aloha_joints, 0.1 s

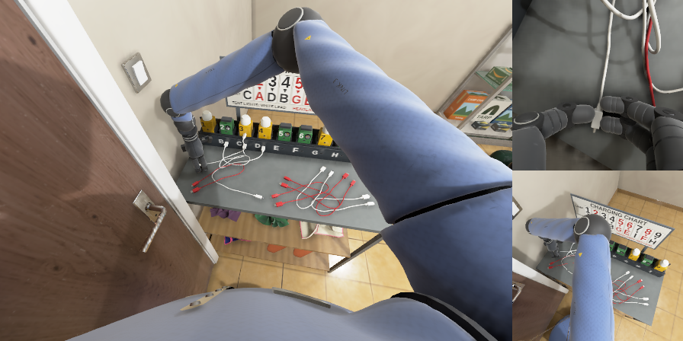R joints 98 -13 -121 77 -59 14 -23, 715 289 1, 0 0 -100, -91 -42 0, 6, tips 0 -15 156, 15 12 157, -15 14 158. Torso joints 706. Base. Camera 133 2 715, 62 2 -79, 3 -100 0
[1.703, -0.225, -2.120, 1.348, -1.031, 0.242, -0.395, 0.04, 0.000, -0.015, 0.156, 0.015, 0.012, 0.157, -0.015, 0.014, 0.158, 0.706, 0.000, 0.000, 0.000]

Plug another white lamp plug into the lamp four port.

[1.705, -0.223, -2.118, 1.352, -1.032, 0.242, -0.393, 0.00, 0.000, -0.007, 0.152, 0.015, 0.004, 0.155, -0.015, 0.004, 0.155, 0.706, 0.000, 0.000, 0.000]
